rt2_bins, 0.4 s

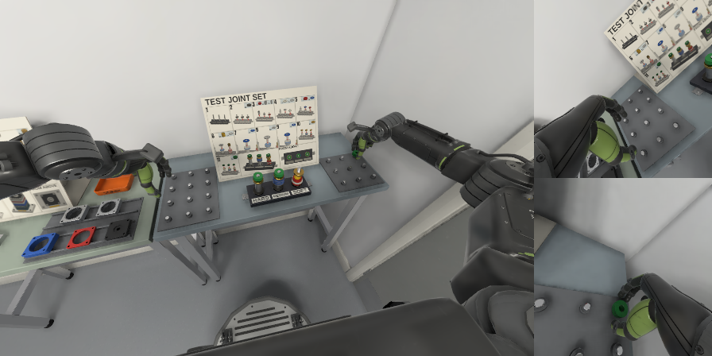R 615 -496 833, -1 -1 -100, 94 -35 0, 41, tips 15 19 125, 24 75 125, 6 75 125, -10 40 66, -21 39 59. L 449 209 969, 1 -1 -100, -100 8 -1, 53, tips 15 -13 124, 24 -81 126, 6 -81 125, -10 -40 66, -21 -39 59. Base. Head -10 48. Camera 100 -14 1330, 66 -12 -75, -17 -98 0

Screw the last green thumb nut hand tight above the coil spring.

0 128 128 128 128 128 128 189 128 132 128 128 124 128 129 124 128 128 128 128 128 128 128 128 128 128 128 128 128 113 128 128 128 128 128 128 128 128 128 128 128 128 128 128 128 128 128 128 128 128
